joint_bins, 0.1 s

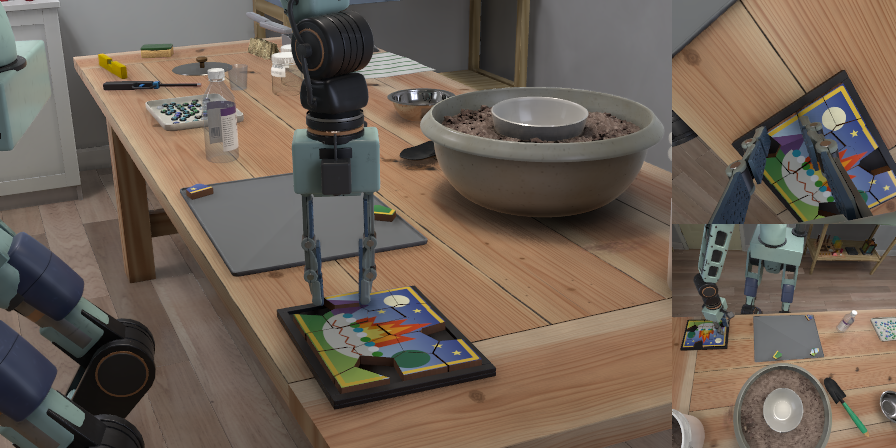R joints 5 53 -21 107 38 27 44, 463 -176 39, 0 -1 -100, 99 -12 0, 41. Torso joints 270. Base. Camera 359 -1178 510, 9 93 -37, 99 -11 -3

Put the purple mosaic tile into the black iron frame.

128 128 128 128 128 128 128 107 128 128 128 128
